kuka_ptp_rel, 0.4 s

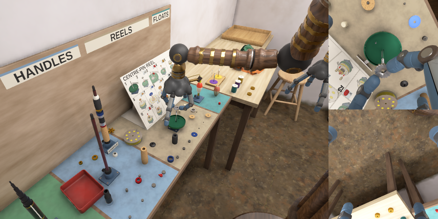R joints 26 35 -79 93 34 -99 -34, 587 9 185, 0 0 -100, 0 100 0, 195, tips 0 -110 179, 109 0 179, 0 109 179, -109 0 179. L joints -14 40 106 102 -38 -90 -13, 346 624 128, 0 0 -100, -12 -99 0, 23, tips 0 21 163, 116 0 177, 0 -22 163, -121 0 175. Torso joints 565. Base. Camera -424 428 764, 73 25 -63, 32 -95 0

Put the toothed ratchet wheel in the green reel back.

L: PTP_REL {A1 0.70, A2 0.96, A3 2.26, A4 -0.54, A5 1.88, A6 1.74, A7 3.02}
L: GRIP(8.6)
